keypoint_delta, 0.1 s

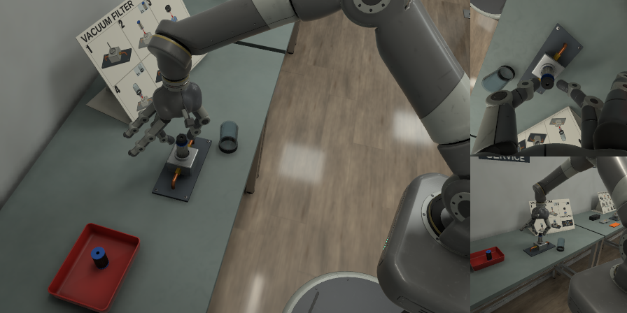R -98 804 706, 0 100 0, -95 0 -32, 31, tips 0 -29 176, 30 123 158, 0 26 178, -30 125 157. Camera 936, 4 78 62, 100 -5 0

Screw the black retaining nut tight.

R501501499484500516514500485t500499500i500502498m500499500r500500500
